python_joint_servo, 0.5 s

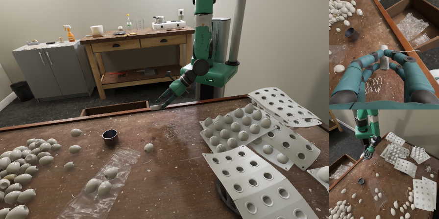R joints -25 35 130 -92 46 -88, 516 9 83, 48 -58 -66, -87 -40 -28, 0, tips 18 -8 145, 18 6 145, -18 18 147, -18 -17 147. Torso joints 704. Camera 1090 487 520, -66 -53 -53, -59 81 -7
arm.servo_j([-0.429, 0.614, 2.268, -1.602, 0.810, -1.534])
arm.gripper.move(0.000)
arm.move_thumb(0.018, -0.008, 0.145)
arm.move_index(0.018, 0.006, 0.145)
arm.move_middle(-0.018, 0.018, 0.147)
arm.move_ring(-0.018, -0.017, 0.147)
torso.move(0.704)

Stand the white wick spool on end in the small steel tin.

arm.servo_j([-0.289, 0.528, 2.223, -1.661, 0.631, -1.287])
arm.move_thumb(0.018, -0.006, 0.145)
arm.move_index(0.018, 0.004, 0.144)
arm.move_middle(-0.018, 0.013, 0.145)
arm.move_ring(-0.018, -0.011, 0.145)
